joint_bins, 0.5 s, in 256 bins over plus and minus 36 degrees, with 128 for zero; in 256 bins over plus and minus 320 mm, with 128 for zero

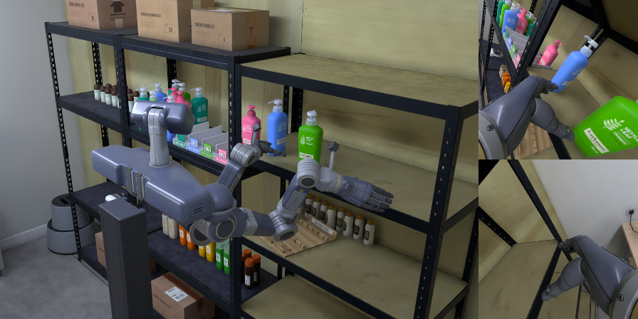R joints 6 72 33 109 -29 -97 43, 501 -482 489, 88 4 -48, 4 -100 0, 96, tips 15 -12 123, 21 106 124, 4 106 126, -12 106 122, -28 105 102. L joints -67 64 26 93 -83 -78 99, 553 -9 486, 91 -25 -33, -27 -96 -1, 96, tips 15 12 123, 21 -102 125, 4 -106 125, -12 -106 122, -28 -103 103. Torso joints 830. Base. Camera -727 -1216 1139, 62 69 -37, 74 -67 0

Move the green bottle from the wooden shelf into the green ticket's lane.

128 128 128 128 128 128 128 255 128 128 128 128 128 128 128 128 128 128 128 128 128 128 128 135 158 110 61 113 128 179 255 128 128 128 128 128 128 128 128 128 128 128 128 128 128 128 128 128 128 128
